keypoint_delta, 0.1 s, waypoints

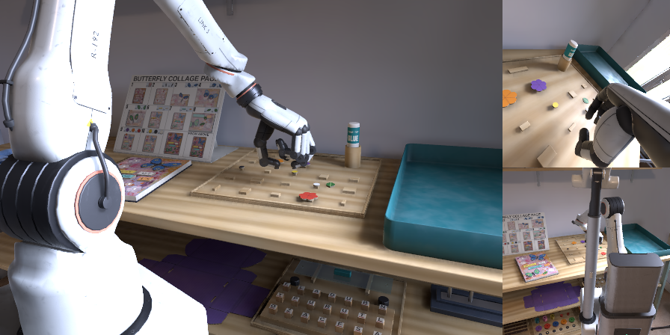R 72 298 886, -1 100 1, 100 1 -10, 11, tips 25 43 155, 25 90 157, 9 62 105, -14 57 94, -30 56 85. Base. Camera 353, -1 31 95, 100 4 0

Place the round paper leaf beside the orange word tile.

R542502499504500505502499495t500500500i500500500m500500500l500500500 B500500500
